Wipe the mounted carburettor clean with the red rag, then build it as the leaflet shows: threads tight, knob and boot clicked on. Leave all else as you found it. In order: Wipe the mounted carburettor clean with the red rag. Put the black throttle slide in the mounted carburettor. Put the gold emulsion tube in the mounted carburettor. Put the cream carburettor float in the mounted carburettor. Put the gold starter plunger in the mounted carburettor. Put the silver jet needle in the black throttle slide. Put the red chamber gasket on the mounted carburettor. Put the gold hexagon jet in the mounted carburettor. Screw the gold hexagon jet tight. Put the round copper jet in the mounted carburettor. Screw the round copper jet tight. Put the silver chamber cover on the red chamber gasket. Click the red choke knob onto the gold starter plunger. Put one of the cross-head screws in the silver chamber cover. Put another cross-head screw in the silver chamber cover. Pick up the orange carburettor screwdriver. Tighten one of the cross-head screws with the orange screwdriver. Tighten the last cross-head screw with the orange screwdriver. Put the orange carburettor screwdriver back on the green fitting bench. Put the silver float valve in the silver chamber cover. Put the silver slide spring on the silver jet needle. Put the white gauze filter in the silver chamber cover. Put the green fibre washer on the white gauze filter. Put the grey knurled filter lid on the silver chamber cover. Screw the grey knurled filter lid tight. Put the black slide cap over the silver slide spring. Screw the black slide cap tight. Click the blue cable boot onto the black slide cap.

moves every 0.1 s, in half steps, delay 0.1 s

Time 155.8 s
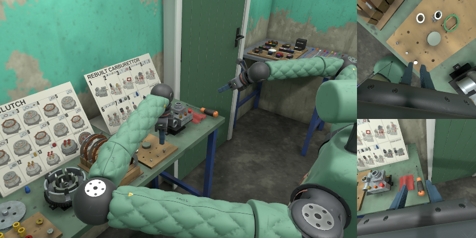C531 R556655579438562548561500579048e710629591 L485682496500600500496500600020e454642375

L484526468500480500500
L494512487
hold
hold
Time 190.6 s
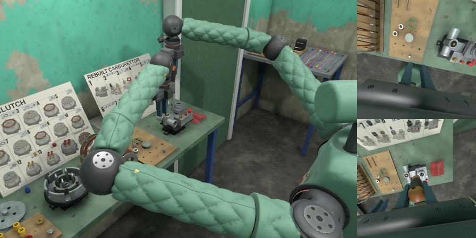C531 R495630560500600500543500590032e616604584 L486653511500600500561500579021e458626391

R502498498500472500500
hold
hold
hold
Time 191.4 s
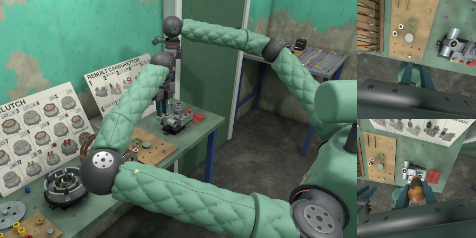C531 R495631560500600500524500597032e616605584 L487653511500600500561500579021e458626391

R504508497500590500500e495490493
R504506497500610500500e496482491
R502506498500612500500
R502506498500614498500e492484489
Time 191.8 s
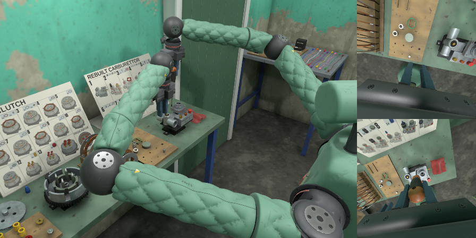C531 R495632560499600500583501556032e618601583 L487653511500600500561500579021e458626391

R501506496500618498500
R501506496500616500500e493478485
R501506496500616500500
R501506496500614500500e491478485
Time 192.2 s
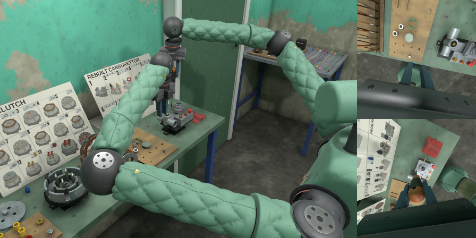C531 R495632560499600500596501473032e620594580 L487653511500600500561500579021e458627391

R501506496500614498500e491476483
R499506496500616500500e489476482
R499506496500616500500e489478482
R499506496498614500500e488476480
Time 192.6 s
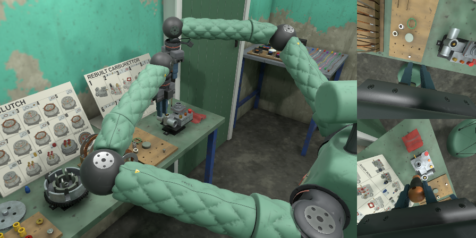C531 R495632559500600501543501410032e621587576 L487653511500600500561500579021e458626391

R500506498498616500500
R499506496498612500500e486476478
R499506496498612500500
R499506496500618500500e485472474
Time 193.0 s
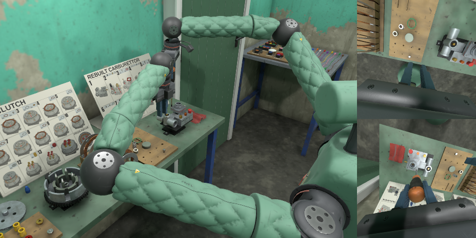C531 R495632559500600500460500408032e621579571 L487653511500600500561500579021e458626391

R500506498500618500500e485470470
R500506498498618502500e484468468
R500506500498620502500
R500506500500620502500e482470465
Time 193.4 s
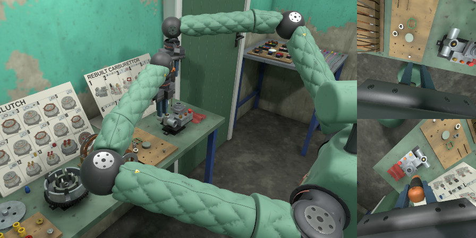C531 R495632559500600500404500473032e622570564 L487653511500600500561500579021e458626391

R500506500500618500500e479466459
R500504500500606500500
R500494500500562502500
R502488500502506502500e486522515
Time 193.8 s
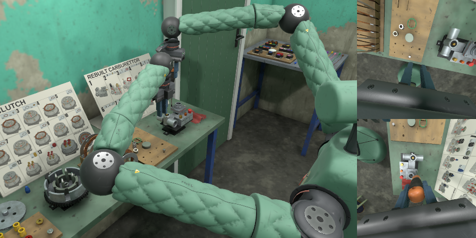C531 R494632560500600499409501541032e621563557 L486653511500600500561500579021e458626391

R502486498502450502500e487546541
R504492499500410500500e486554547
R506496499500392500500e483554542
R503496495500384500500e482554538
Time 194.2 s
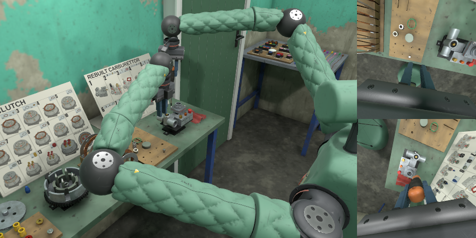C531 R494631560500600500401500487032e622571565 L486653511500600500561500579021e458626391

R503496495500380500500e480554536
R503498495500380500500e477550532
R504498497500384500500
R504496497500386500500e476546525
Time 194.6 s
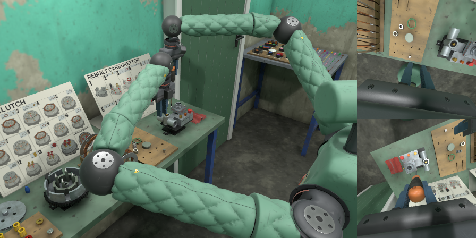C531 R495630559499600500448500415032e622581572 L486653511500600500561500579021e458626391

R504498497500392500500e478536516
R504498497502400500500e479524508
R504496497502402500500e479528510
R504496497502394500500e478536516
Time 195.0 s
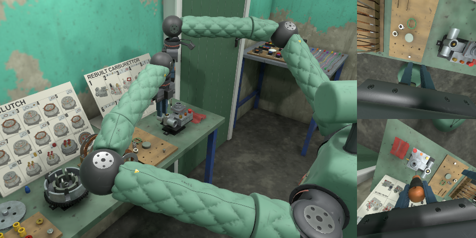C531 R495630559500600500524500403032e621586575 L487653511500600500561500579021e458626391

R502498500500390500500e477542518
R502498500500390500500
R502498500500388500500e476540514
R502496500500386500500
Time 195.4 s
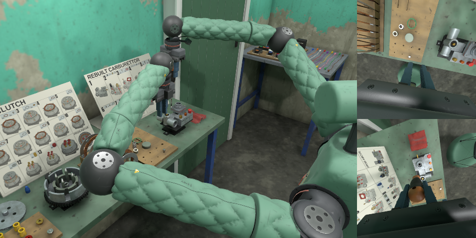C531 R495631560500600500588500452032e620593579 L486653511500600500561500579021e458626391

R502494500502384500500e478538512
R502498500502388500500e477534510
R502498498500386500500
R500498498500386500500e475536508
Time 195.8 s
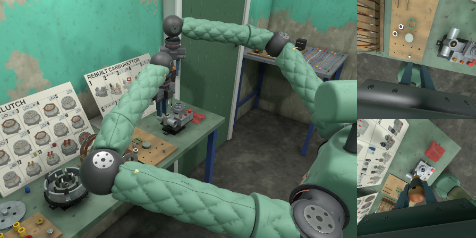C531 R495630560500600500594500535032e618600582 L487653511500600500561500579021e458626391

R500498500500386500500
R500496498500388500500e476530504
R500498498500390500500
R500496498500426500500
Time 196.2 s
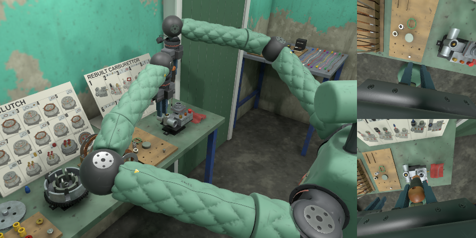C531 R495630560500600500537500593032e616605584 L487653511500600500561500579021e458626391

R502496498500468500500
R502496498
hold
hold
hold
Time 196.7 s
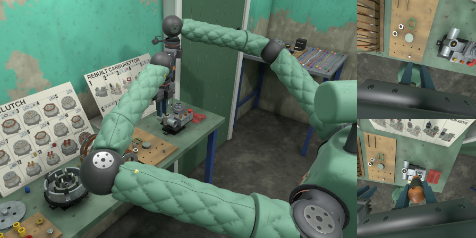C531 R495630560500600500523500597032e615606584 L487653511500600500561500579021e458626391

hold
R501496496
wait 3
R502506498e489506498
R502514498500508500500
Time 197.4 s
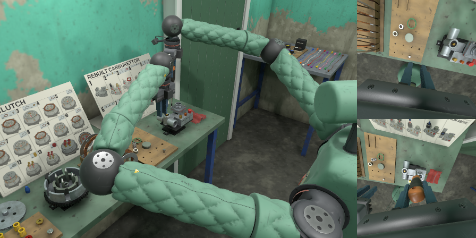C531 R495631560500600500523500597032e616606584 L487653511500600500561500579021e458626391

R502510498500546500500
R502508498500588500500e493494495
R502506498500610500500e494484491
R502506498500614500500e492482489
